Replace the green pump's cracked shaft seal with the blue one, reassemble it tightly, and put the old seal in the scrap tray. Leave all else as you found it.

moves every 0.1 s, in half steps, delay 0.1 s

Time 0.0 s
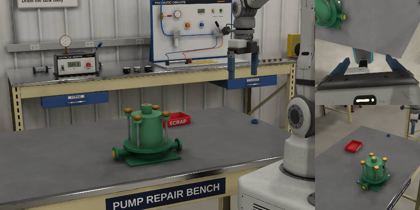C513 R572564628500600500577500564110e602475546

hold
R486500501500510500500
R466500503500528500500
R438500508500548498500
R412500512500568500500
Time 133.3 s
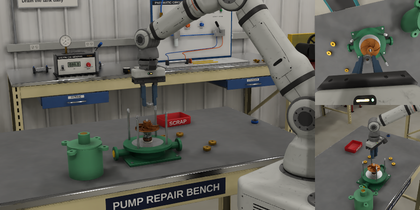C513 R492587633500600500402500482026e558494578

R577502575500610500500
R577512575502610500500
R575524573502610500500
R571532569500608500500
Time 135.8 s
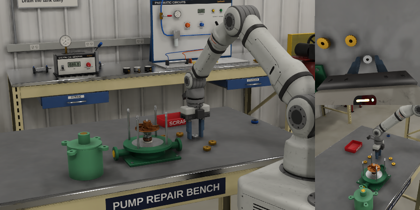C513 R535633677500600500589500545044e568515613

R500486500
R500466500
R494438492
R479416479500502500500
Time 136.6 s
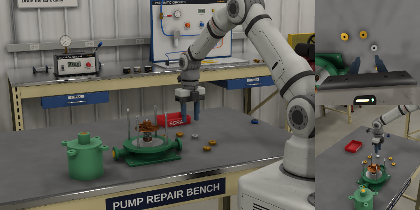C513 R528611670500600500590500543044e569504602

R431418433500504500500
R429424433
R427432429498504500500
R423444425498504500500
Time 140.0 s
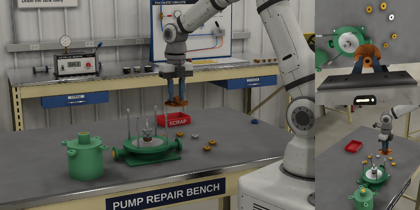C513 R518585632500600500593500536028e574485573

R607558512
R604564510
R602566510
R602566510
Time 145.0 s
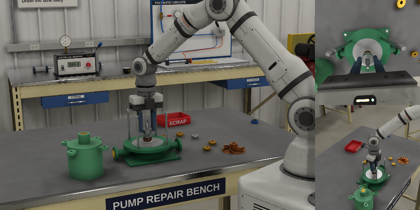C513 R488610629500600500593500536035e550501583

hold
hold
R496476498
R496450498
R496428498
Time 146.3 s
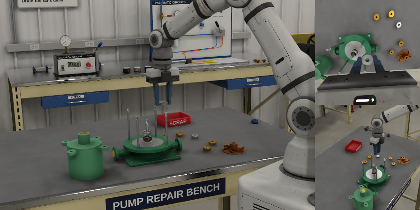C513 R506590641500600499593500536035e565492582

R584578555
R576590551
R570596545
R557600536
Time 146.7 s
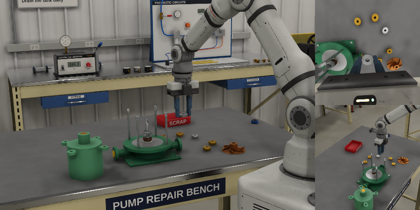C513 R525609655500600499593500536035e569497594

R545600528
R527588517
R512570508
R502546500
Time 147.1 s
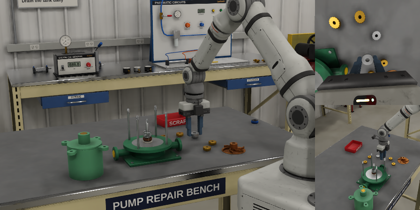C513 R533627660500600499593500535035e568504602

R500528498
R500512500
R500504500
hold
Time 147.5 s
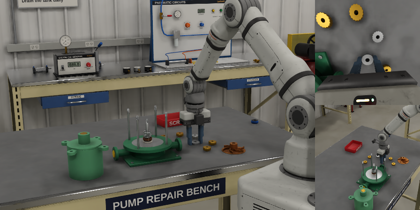C513 R533634660500600500593500536035e566508605

hold
R500500500500500500517
hold
hold
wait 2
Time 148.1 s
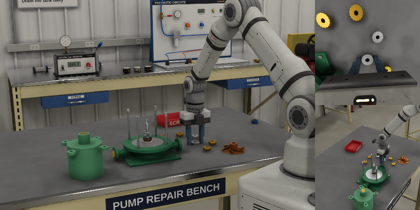C513 R534634660500600500593500535045e567508606

hold
R500488498
R500464498
R494434496
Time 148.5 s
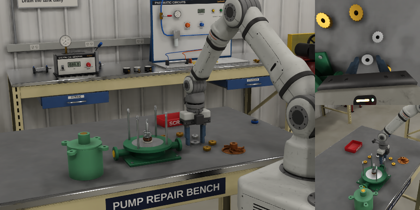C513 R533633660500600500593500535052e567507605

R484408491
R471392481500500500494
R459386474
R449388466
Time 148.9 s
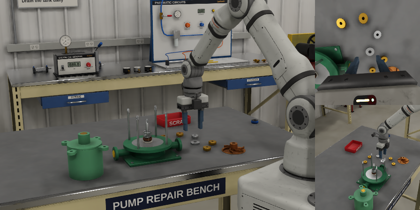C513 R530616658500600500593500536050e569499597

R436398459
R424414449
R412432441
R401454436
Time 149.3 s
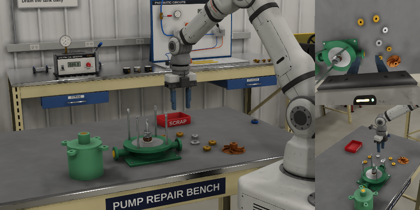C513 R517594649500600500593500536046e569492585

R395476432
R399502434
R408530440
R434556457
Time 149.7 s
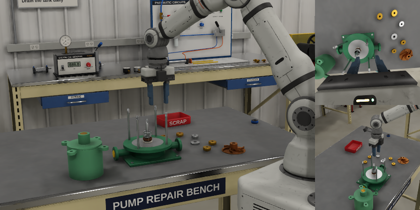C513 R497588635500600500593499536046e561493579

R467576479
R492584496
R500580500
R502568500
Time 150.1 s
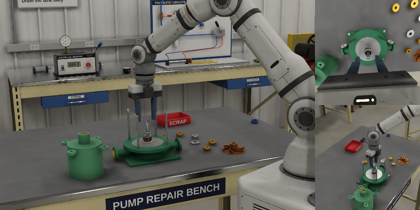C513 R488603629501600500593500536046e552499581

R502552500
R502532500500500502472
hold
R500502498500500500500
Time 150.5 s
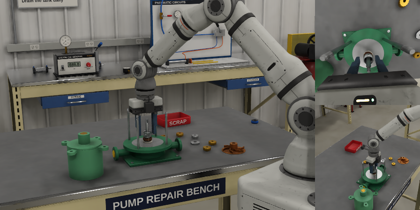C513 R488614629500600500593500535046e549502583

R500500500
hold
hold
hold
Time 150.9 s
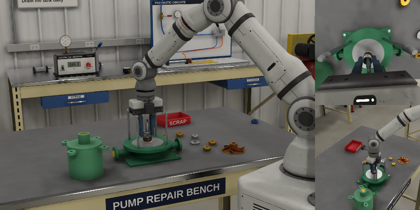C513 R488614629500600500593500536029e549503583

hold
R500478500
R500452500
R500432500
R500426500
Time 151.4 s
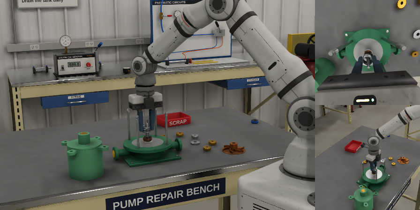C513 R488608629500600500593500535029e550501582

R500422500
R504422502
R517418519
R532422541
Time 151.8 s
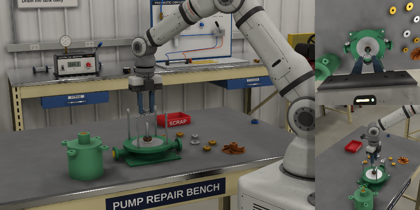C513 R488592629500600500593500536029e555496579

R555454568
R569494585
R574532591
R569556585
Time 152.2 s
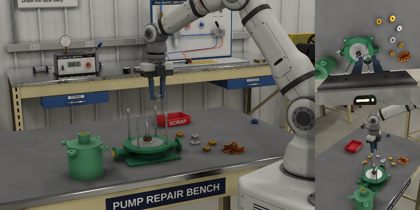C513 R502586647500600499593501536029e562495585

R561578574
R553592566
R546602558
R542604550
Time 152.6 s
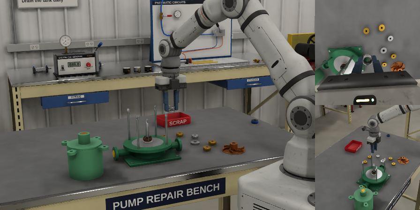C513 R513605661500600499593500536029e563502597

R534606539
R525602529
R515586517
R506566508
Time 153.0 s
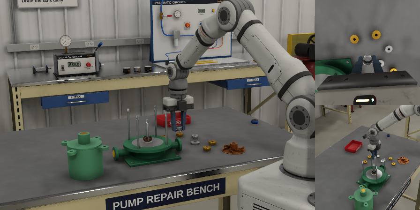C513 R518626668500600499593500536029e561512607

R502544500
R500528500
R500512500
R500502500
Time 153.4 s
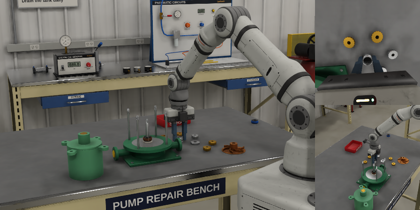C513 R519633668500600500593500536029e559516609

hold
hold
R500502500500500500517
hold
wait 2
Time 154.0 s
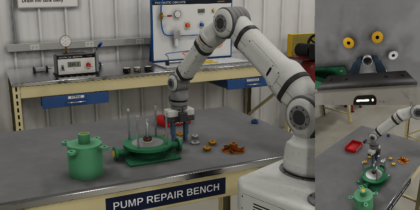C513 R519633668500600500593500536046e559516609

hold
hold
R500486500
R500464500
R498436498
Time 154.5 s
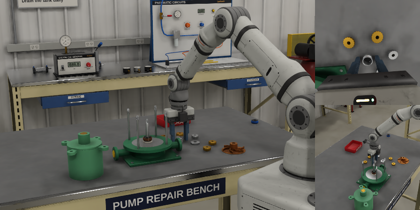C513 R519632668500600500593500536046e560516609

R498414494
R492396490
R485386481
R475386469
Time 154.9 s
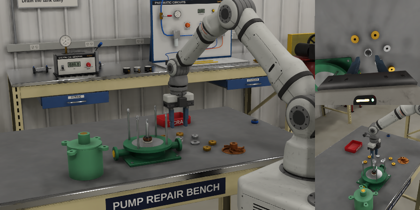C513 R518615667500600500593500535046e563508603

R464394453
R452408440500500500503
R441424426
R433446417
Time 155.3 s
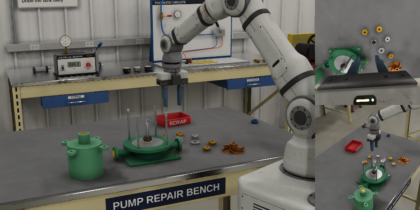C513 R509591656500600500593500536049e564496589

R426466411
R426490409
R428514411
R443544428
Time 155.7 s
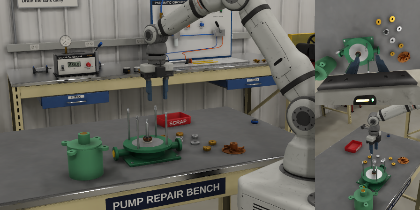C513 R496585639500600500593500536049e561494581

R466574459
R487590484
R498588498
R500580498
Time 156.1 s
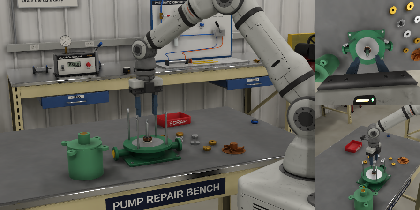C513 R488599629500600500593500535049e554497580

R500576500
R500564500
R500550500
R500530500500500500471
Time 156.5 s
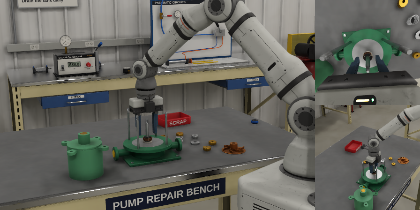C513 R488615629500600500593500535049e549503584

hold
R500500500
hold
hold
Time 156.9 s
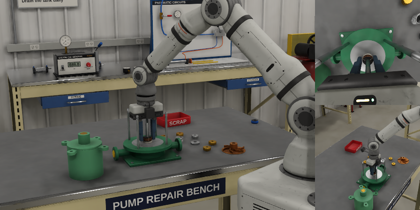C513 R488619629500600500593500535032e548504585

hold
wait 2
R500480498
R500460498
R500442498
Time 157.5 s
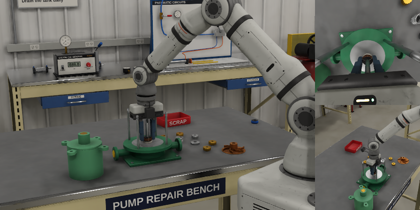C513 R488618629500600500593500535031e548504585

R500432498
R500424500
R500424500
R500430498
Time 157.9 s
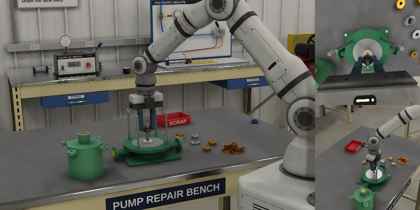C513 R488608629500600500593500536031e551500582

R500436498
R502444498500500500500
R502460504502500500500
R507448520506498502500
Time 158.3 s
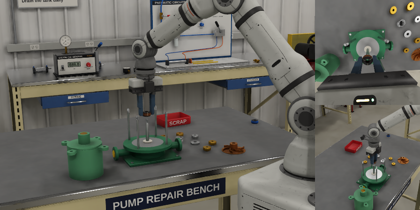C513 R488594629500600500593500536031e555496579

R514434541508498502500
R523454577510498504500
R530492609510498504500
R533520625510498504500
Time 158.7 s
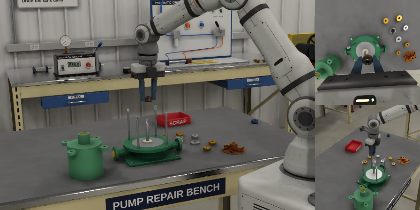C513 R491583641497600506593500537031e559495582

R535528625512498504500
R537532621512498504500
R537534619512498504500
R535538621512498506500
